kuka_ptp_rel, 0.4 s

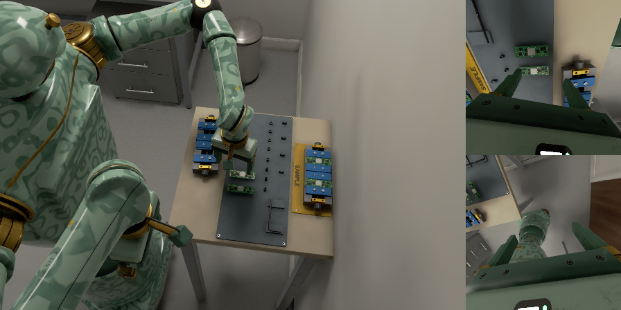R joints 136 54 -96 125 -99 120 -148, 348 -212 1155, 0 0 -100, 0 -100 0, 110. L joints 108 30 -113 105 118 -85 -9, 465 128 923, 0 1 -100, -96 27 0, 82. Torso joints 309. Base. Camera 525 -419 1804, -6 55 -83, 99 13 1

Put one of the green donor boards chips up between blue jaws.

L: PTP_REL {A1 -1.46, A2 -7.64, A3 -0.38, A4 -8.60, A5 1.64, A6 2.07, A7 11.12}
